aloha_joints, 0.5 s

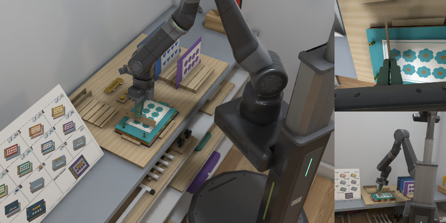R joints -65 39 100 25 34 13, 256 402 884, -15 25 -96, 51 -81 -29, 2. Torso joints 474. Base. Camera -764 841 1961, 63 -35 -69, -49 -87 -1
[-1.129, 0.678, 1.742, 0.435, 0.600, 0.227, 0.02, 0.474, 0.000, 0.000, 0.000]

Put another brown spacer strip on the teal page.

[-1.132, 0.695, 1.761, 0.466, 0.561, 0.233, 0.00, 0.474, 0.000, 0.000, 0.000]
